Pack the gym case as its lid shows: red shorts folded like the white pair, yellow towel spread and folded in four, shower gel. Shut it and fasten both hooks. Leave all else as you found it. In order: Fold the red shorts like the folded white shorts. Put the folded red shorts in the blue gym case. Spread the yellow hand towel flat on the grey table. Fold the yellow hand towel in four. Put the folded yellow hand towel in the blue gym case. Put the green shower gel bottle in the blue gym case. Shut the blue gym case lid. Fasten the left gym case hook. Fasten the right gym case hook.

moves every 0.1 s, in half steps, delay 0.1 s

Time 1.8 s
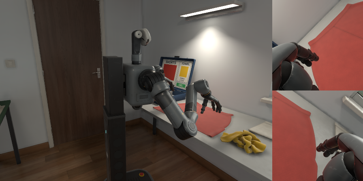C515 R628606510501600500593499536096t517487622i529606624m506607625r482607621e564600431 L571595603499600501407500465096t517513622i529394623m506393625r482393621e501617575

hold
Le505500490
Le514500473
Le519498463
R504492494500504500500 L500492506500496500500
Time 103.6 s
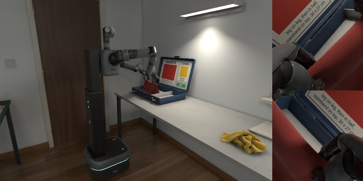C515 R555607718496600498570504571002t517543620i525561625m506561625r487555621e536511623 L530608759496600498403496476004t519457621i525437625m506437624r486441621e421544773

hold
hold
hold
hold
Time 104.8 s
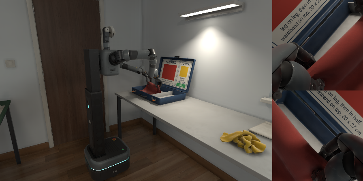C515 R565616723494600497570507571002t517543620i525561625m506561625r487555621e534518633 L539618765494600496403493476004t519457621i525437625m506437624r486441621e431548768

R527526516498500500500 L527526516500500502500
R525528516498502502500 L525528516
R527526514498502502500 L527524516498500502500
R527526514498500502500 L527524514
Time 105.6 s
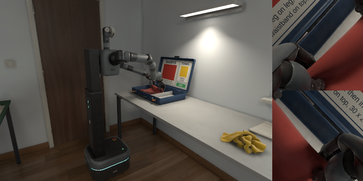C515 R576628730491599495570510570002t517543620i525561625m506561625r487555621e528531647 L551630772491599495403490476004t519457621i525437625m506437624r486441621e448551756

R515514507498500500500 L515514509
R506504502
L498500502502498500500
hold
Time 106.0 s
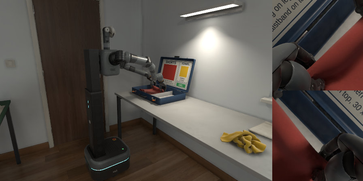C515 R578630731490599494570511570002t517543620i525561625m506561625r487555621e526535649 L553632773491599494404490476004t519457621i525437625m506437624r486441621e451552753

L500500500
hold
hold
hold
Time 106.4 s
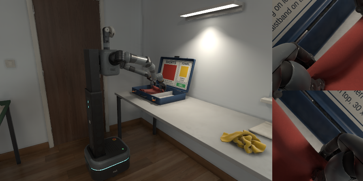C515 R578630731491599494570511570002t517543620i525561625m506561625r487555621e526535649 L553632773491599494404489475004t519457621i525437625m506437624r486441621e451552752

hold
R500500500502500500500t503518492i499482494m500491496 L500500502500502500500
R502502500t503516493i499483494 Lt502479490m500509497
R504502500t502510496i499487496m500493497r500501500 L502500502t501486494i499515496m500507498r500501500
Rt500498501i500495498m500498499r500504500 L502500502t499501500i500506498m500502499r500498500
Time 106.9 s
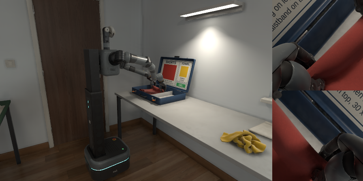C515 R579630731491599495570510570002t517543621i525561625m506561625r487555621e526535649 L553632773491599494403489476004t519457621i525437625m506437624r486441621e451552752

R502500500500500498500t500488503i500502500m500503500r499508499 L502500502500500498500t498512502i500500499m500499500r500495499
R502500500i500501500m500501500r499506499 L502500502t498512502i500500499r500496499
R502500502t500485502i501507500m500507500r499509500 L502500502t499515501i501494500m500495500r499493499
R502500502t499493501i500502500m500501500r500502500 Lt499510501i500496501m500497500r500497500
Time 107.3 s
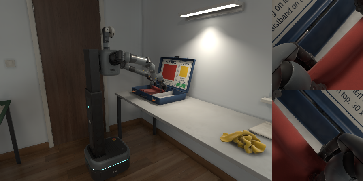C515 R579630732491599495570510570016t517531624i525563625m506563625r486563621e526536649 L554632774491599495403490476018t517470623i525436624m506436624r486436621e452552752

R502500502t500493500i501506500m500506500r499506500 L502500500t500509500i501493500m500494500r499494500
R502498502502500498500t500500499i500501500m500501500r500501500 L502498500502500498500t500502500i500497500m500497500r500497500
Rt500495500i501506500m500507500r499507500 L502498500t500503500i501494500m500494500r499494500
R502500500t500500499i500501500m500501500r500502500 L502500502t500501500i500498500m500497500r500497500
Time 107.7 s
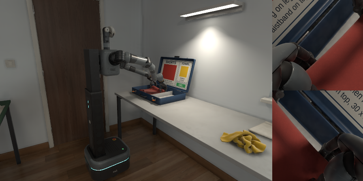C515 R580630732492600496571509570026t517525624i525568625m506568625r486568621e526536649 L554632774492600495403491476031t517477623i526430624m506430624r485430621e452552751

Rt500494500i501506500m500506500r499507500 Lt500505500i501494500m500494500r499494500
R502500502t500499500i500501500m500501500r500501500 L504498500t500502500i500498500m500498500r500498500
R502498502t500493500i501506500m500507500r499506500 Lt500507500i501493500m500493500r499493500
R502498502t500498500i500501500m500502500r500501500 L502498500t500502500i500498500m500498500r500498500
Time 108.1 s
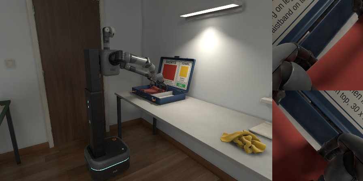C515 R580630733492600496570509570035t517521624i526573625m506572625r485573621e525537650 L555632774492600495403491476040t516481623i526425625m506425625r485425621e453552750

R502500500500500498500t500493500i501506500m500507500r499507500 L502500502t500507500i501493500m500493500r499493500
R502500500t500499500i500501500m500501500r500501500 L502500500500500498500t500502500i500499500m500498500r500498500
R504498500t500494500i501506500m500506500r499506500 L502498500t500507500i501494500m500493500r499493500
R504496502t500499500i500501500m500501500r500501500 L502496502t500502500i500499500m500499500r500499500
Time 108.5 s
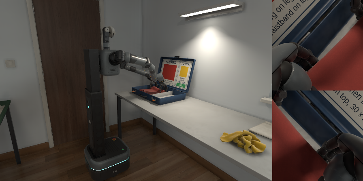C515 R581630733493600496570508570044t517517624i526577625m506577625r485577621e525537650 L555632775493600496403492476050t516486623i527420625m506420625r484420621e454552750

R502484502502500498500t500493500i501507500m500506500r499507500 L504484500502500498500t500506500i501494500m500495500r500495500
R502470502t500498500i500501500m500501500r500501500e511466493 L502470502t500502500i500499500m500499500r500499500
R502464500502500498500t500493500i501506500m500506500r499506500 L502464502502500498500t501504500i500496500m500496500r500496500
R502462502t500498500i500501500m500502500r500501500 L502462502i500499500m500498500r500498500e488478521
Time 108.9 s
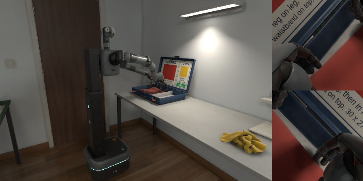C515 R582626733494600497571507571053t517512624i527581625m506581625r484582621e526534650 L556628775494600497403493476058t516490624i527416625m506416625r484416621e452551752

R504462502500500498500t500495500i501505500m500505500r500505500 L502464502500500498500t500503500i500497500m500497500r500497500
R500462500500500498500 L500462500500500498500t500502500
R491452493t500497500 L491450493500500498500
R481436488 L479436488
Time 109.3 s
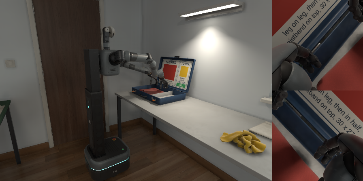C515 R581616733495600497571505570062t517507624i527586625m506586625r484586621e529524646 L556618775495600497403495476063t517493624i527413625m506413625r484413621e448546759

R473430484r500501500e515430467 L473432486
R469432481e511432469 L469434481
R464442475e509440461 L464442475500500502500
R456452470498500504500e506444456 L456454470498500504500
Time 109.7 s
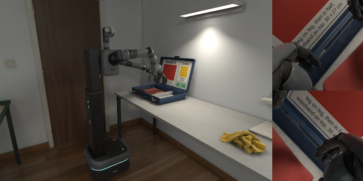C515 R575602729496600498571505570063t517507624i527586625m506586625r484587621e532509638 L549603771496600498403495476064t517493624i527413625m506413625r484413621e439540767

R451458466e503448458 L451460466498500506500
R451458464498498506500 L449460464496500506500
R451458464 L449460464496502506500
R451458466498500506500 L449460466
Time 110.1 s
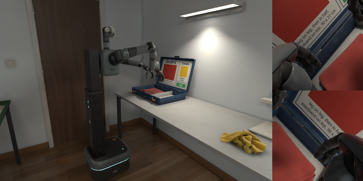C515 R566594722493600496570507571063t517507624i527586625m506586625r484587621e533501630 L540595764493600496403493476064t517493624i527413625m506413625r484413621e431537772

R451460466496500506500 L451460466498500506500
R451460466496500506500e489458463 L451460466496500506500e467472515
R451458464e487458463 L451460464496500506500
R451458464496500504500 L449458464498500506500
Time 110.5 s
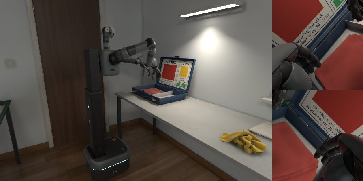C515 R555585715490599495570510570063t517507624i527586625m506586625r484587621e531492621 L529586757491599494403489476064t517493624i527413625m506413625r484413621e423532776

R451458464496500506500 L449458464498500506500
R454462468 L454462468
R472476480498500504500 L472478480498500504500
hold
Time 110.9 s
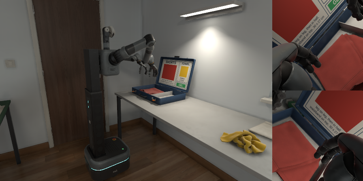C515 R544576707488599493570513570063t517507624i527586625m506586625r484587621e528485612 L519578749488599493404487476064t517493624i527413625m506413625r484413621e415527778

hold
hold
hold
hold
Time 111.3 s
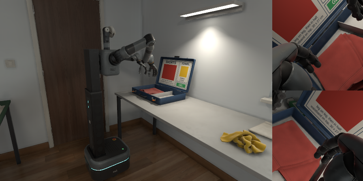C515 R544576707487599493570514570063t517507624i527586625m506586625r484587621e528485611 L519578749487599492404486476064t517493624i527413625m506413625r484413621e415526778

R496498498 L498496498
L498496498
hold
hold
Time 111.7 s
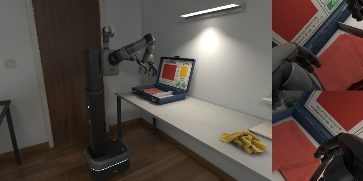C515 R544576707487599493570514570063t517507624i527586625m506586625r484587621e528485611 L518577749487599492404486476064t517493624i527413625m506413625r484413621e415526778

hold
hold
L500500498 B500500498
B500500494
B500500487
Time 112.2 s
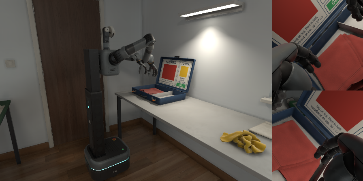C515 R544576707487599493570514570063t517507624i527586625m506586625r484587621e528485611 L519577748487599492404486476064t517493624i527413625m506413625r484413621e415526778

B501500480
B501500473
R502500496 L502500498 B500500468
L502500498500502500500 B500500462
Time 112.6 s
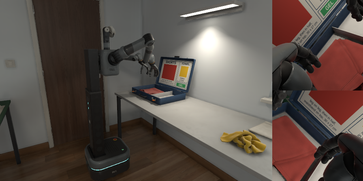C515 R548576698487599493574514565063t517507624i527586625m506586625r484587621e526485605 L525577742487599493403486482064t517493624i527413625m506413625r484413621e422526778

B501500457
B501500451
B501500446
R500500498 L500500498 B502500441
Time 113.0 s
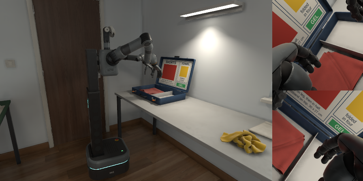C515 R554576677486599496584514553063t517507624i527586625m506586625r484587621e517485587 L539577723486599495401486499064t517493624i527413625m506413625r484413621e445526775

B502500437
B501500433
R500498498 B501500428
L498498498 B502500425
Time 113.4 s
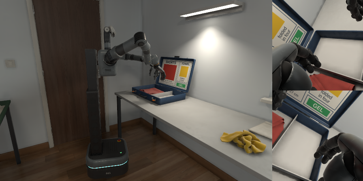C515 R558576652485599498592515537063t517507624i527586625m506586625r484587621e508485573 L551577701485599498402486516064t517493624i527413625m506413625r484413621e464526769

B502500422
B501500419
B501500417
B502500416
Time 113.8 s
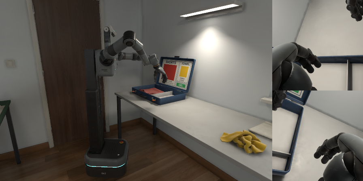C515 R556576619485599502598515514063t517507624i527586625m506586625r484587621e488485553 L560577667485599501409486539064t517493624i527413625m506413625r484413621e491526755

B502500416
L500500500 B502500414
B502500415
R498500500 B502500415
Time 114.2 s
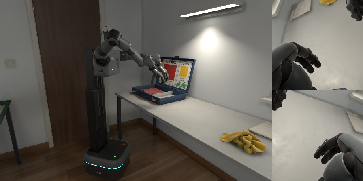C515 R542576580486599506598514486063t517507624i527586625m506586625r484587621e456485536 L561577626486599506424486563064t517493624i527413625m506413625r484413621e522526726

B502500416
B502500417
B501500420
B501500423
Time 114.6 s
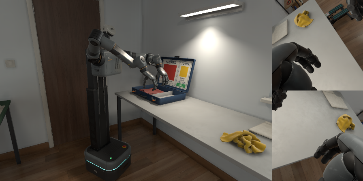C515 R525576554488599509593514465063t517507624i527586625m506586625r484587621e434485530 L553577595488599509439486578064t517493624i527413625m506413625r484413621e535526704

B502500426
B502500429
B501500433
B501500437
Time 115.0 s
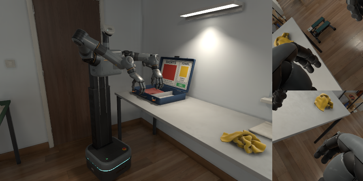C515 R502576533490599511582514445063t517507624i527586625m506586625r484587621e408485529 L538577566490599511458486590064t517493624i527413625m506413625r484413621e546526676

R500498502 B502500442
B502500448
L502500502 B501500453
B501500458
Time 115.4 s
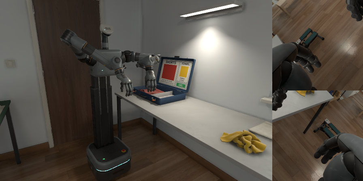C515 R481576520492599513572514432063t517507624i527586625m506586625r484587621e387485533 L523577546492599513474486596064t517493624i527413625m506413625r484413621e549526653

R502500502 B501500464
B500500471
L502500502 B500500477
B501500483
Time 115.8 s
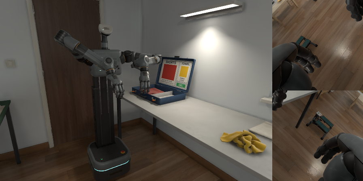C515 R468576514494599514564514425063t517507624i527586625m506586625r484587621e375485537 L512577536493599514484486598064t517493624i527413625m506413625r484413621e549526638

R504500502 L504500502 B501500489
hold
B502500499
B506500500
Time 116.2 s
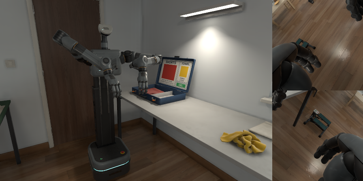C515 R465576513494599514562514423063t517507624i527586625m506586625r484587621e371485539 L509577534494599514487486598064t517493624i527413625m506413625r484413621e549526634

B511500500
B517500501
B522500500
B527500500
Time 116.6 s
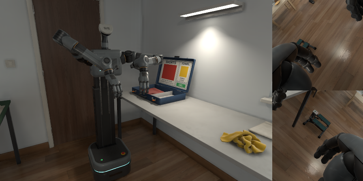C515 R468576508494599513562514423063t517507624i527586625m506586625r484587621e373485534 L512577529494599513487486598064t517493624i527413625m506413625r484413621e551526630

B532500499
B536500499
R500500498 L500500498 B540500499
B544500500
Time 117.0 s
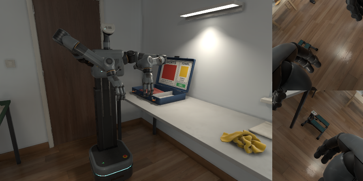C515 R474576495494599514562514423063t517507624i527586625m506586625r484587621e379485522 L518577516494599514487486598064t517493624i527413625m506413625r484413621e557526618

B548500500
B552500500
B555500500
B558500500
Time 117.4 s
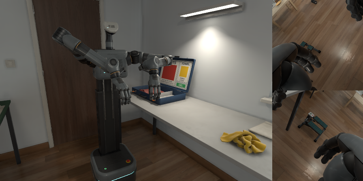C515 R485576473494599514562514423063t517507624i527586625m506586625r484587621e391485498 L530577494494599514487486598064t517493624i527413625m506413625r484413621e569526593

B561500500
B562500499
B565500499
B567500500
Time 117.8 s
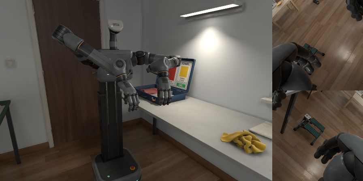C515 R496576451494599514562514423063t517507624i527586625m506586625r484587621e401485480 L540577472494599514487486598064t517493624i527413625m506413625r484413621e578526575

B567500500
B569500500
B570500500
B570500500
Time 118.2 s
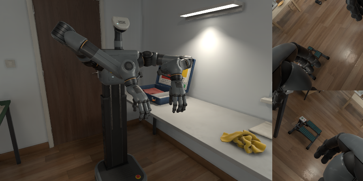C515 R509576425494599514562514423063t517507624i527586625m506586625r484587621e414485454 L554577445494599514487486598064t517493624i527413625m506413625r484413621e592526549

B569500500
B569500500
B568500500
B567500499
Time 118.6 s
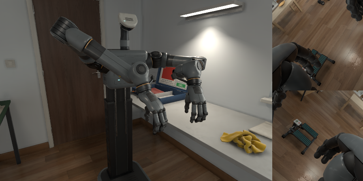C515 R525576394494599514562514423063t517507624i527586625m506586625r484587621e431485420 L569577415494599514487486598064t517493624i527413625m506413625r484413621e609526515

B565500499
B563500500
B561500500
B557500500
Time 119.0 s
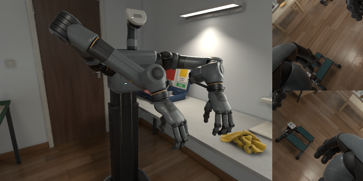C515 R537576369494599514562514423063t517507624i527586625m506586625r484587621e443485395 L582577390494599514487486598064t517493624i527413625m506413625r484413621e622526489

B554500500
B551500500
B548500500
B544500500
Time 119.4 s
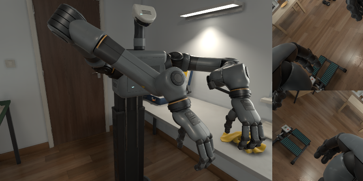C515 R547576349494599514562514423063t517507624i527586625m506586625r484587621e454485375 L592577369494599514487486598064t517493624i527413625m506413625r484413621e632526469

B540500500
B535500500
B531500500
B526500500
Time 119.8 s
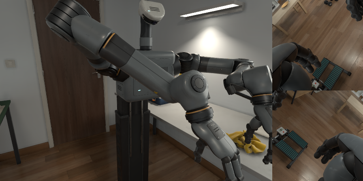C515 R555576334494599514562515423063t517507624i527586625m506586625r484587621e461485361 L599577355494599514487485598064t517493624i527413625m506413625r484413621e639526455

B521500499
B516500499
B511500500
B506500500
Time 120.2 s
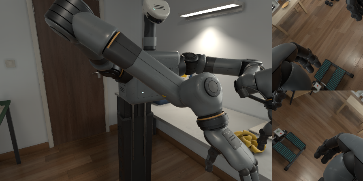C515 R558576328494599514562515423063t517507624i527586625m506586625r484587621e464485355 L602577349494599514487485598064t517493624i527413625m506413625r484413621e642526449

B502500502
B500500506
B500500513
B500500520
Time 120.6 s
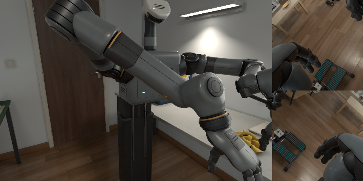C515 R559576328494599514563514423063t517507624i527586625m506586625r484587621e465485353 L603577349494599514487486598064t517493624i527413625m506413625r484413621e642526448

L502502500500498500500 B501500527
R504500500 B501500532
L502500502 B501500538
B501500544
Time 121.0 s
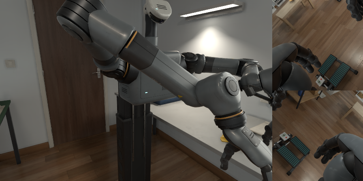C515 R571576332493599513569514429063t517507624i527586625m506586625r484587621e473485350 L613577357493599513477486596064t517493624i527413625m506413625r484413621e643526458

B501500550
R502500502500498500500 L502500502 B501500554
B501500559
B501500564
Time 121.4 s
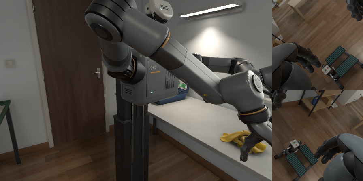C515 R590576342491599512580514441063t517507624i527586625m506586625r484587621e490485345 L628577373491599512463486592064t517493624i527413625m506413625r484413621e643526477

B501500569
B502500573
B502500576
B501500578
